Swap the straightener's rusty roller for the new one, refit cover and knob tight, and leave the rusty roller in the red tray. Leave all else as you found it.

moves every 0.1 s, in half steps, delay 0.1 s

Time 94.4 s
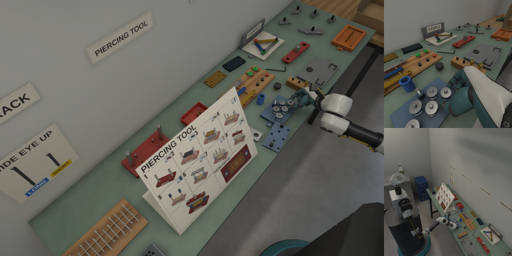C555 R603719436442580517528500596018t515524624i515570626m507544567r490540559l478540554e688699357

R504440496m500500502r500500502l501499504
R506436497m500500502r500500502l500501503
R504442496m500500502r500500502l500500502
R504460496m500500502r500500502l500500501
R500478496m500500502r500500502
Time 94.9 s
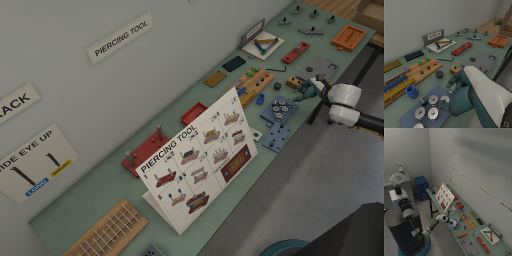C555 R604706436442580517528500596019t515523625i515571625m507544571r490540563l478539559e694688365

Rm500500502r500500502
R498496498m500500502
Rm500500502
hold
hold
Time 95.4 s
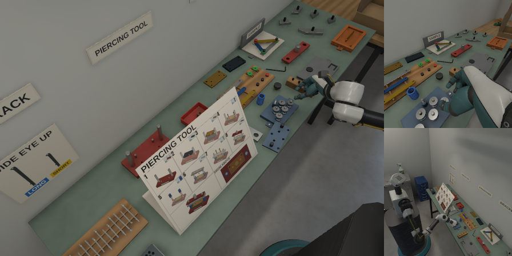C555 R605703436442580517528500596019t515523625i515571625m507543573r490540566l478539559e696684367

Rt500496501i501505502m499500505
Rt500486501i502515502m499503520
Rt500474500i504526501m497522542
Rt500470498i506525499m497554545
Rt500477497i506520497m499554530
Ri505510497m503542509
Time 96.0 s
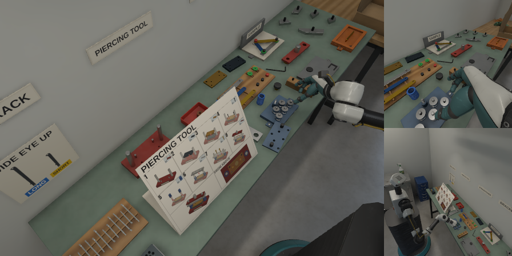C555 R605703436442580517528500596077t515495625i520599626m503576622r490540566l478539559e696684367

Rm503519500
hold
hold
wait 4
R496496498t500502501i501502500m500499500
R495496492502494496500t500510502i500498500m500489500
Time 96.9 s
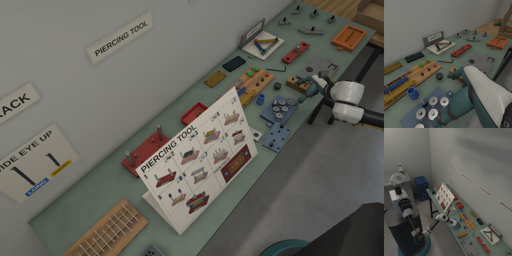C555 R605703436442580517528500596096t515488623i523601626m506606625r490540566l478539559e696684367

R489496485503486490500t500509501
R484496477506474482500t500506501i500496500m500495500
R477496468508466477500i500496500m500497500
R471496461510460473500
R469494459511456471500t500500499i500497500
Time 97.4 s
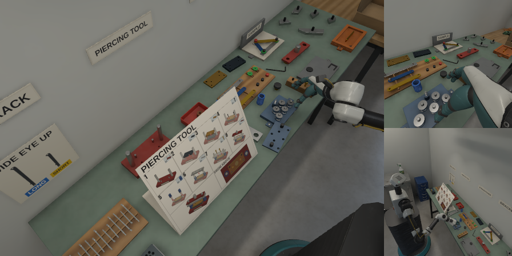C555 R602703431449585511512494599086t515496625i523597626m506597625r490540566l478539559e694686366

R469494459509454471500t500500499
R470494457511454471500t500499500i500501500
R470498457511456471500t500505501i500498500m500497500r500500499l500500499
R468498455511456469500t500501500i500501500m501500500r499500500l501500500
R466498453509456471500t500505500i500498500m500498500
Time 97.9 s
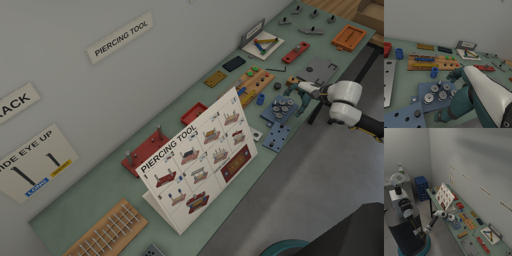C555 R596703421470595504471487595083t515497625i523595626m506594625r490540566l478539559e684696363

R466502451509456471500t500508500i500497500m500496500r500500498l501501498
R465508447511456469500t500512501i500494501m500494500r500500497l501500497
R461514442511456469500t500497499i500501499m500503500r500500501l500500501
R459518438511456471500t500493499i500503499m500505500r500500502l500500502
R463518441508460475500l500500502
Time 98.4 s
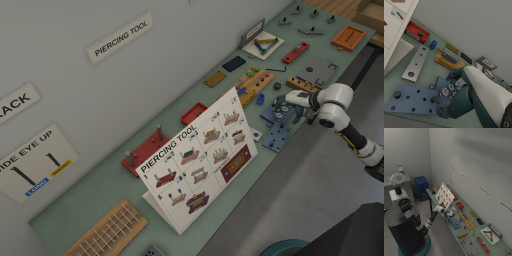C555 R588705408495600505434492575068t515507625i523591626m506590625r490540564l479539557e658709352

R472514451508470481500
R481508466505478486500
R491504483503488492500
hold
R500496498
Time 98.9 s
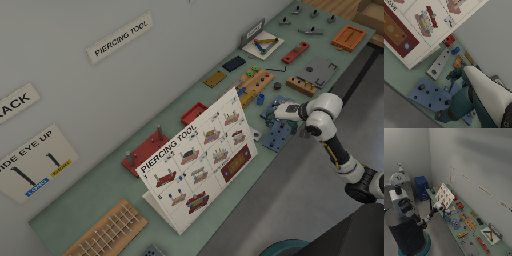C555 R582709398508599511417500556081t515499624i523594625m506595625r490540566l479539559e641713340

hold
R498498496t500501500i500499500m500499500
R498506496
R500516496
R500526496
